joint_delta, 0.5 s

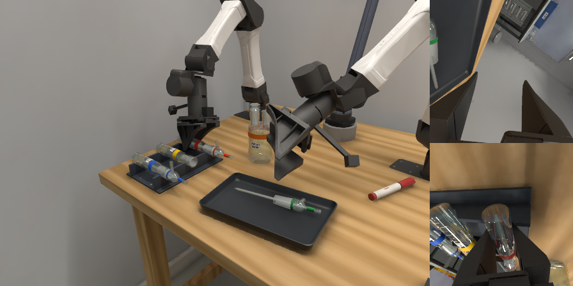R joints 11 9 117 36 77 -87, 422 -236 28, 24 27 -93, -95 -13 -29, 28. L joints 38 1 136 -22 120 -56, 453 137 121, 93 -10 -37, 38 32 87, 75. Camera 898 499 436, -56 -72 -42, -77 64 -6

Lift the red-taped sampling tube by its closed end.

R500488466547504501490 L504511520449493463500
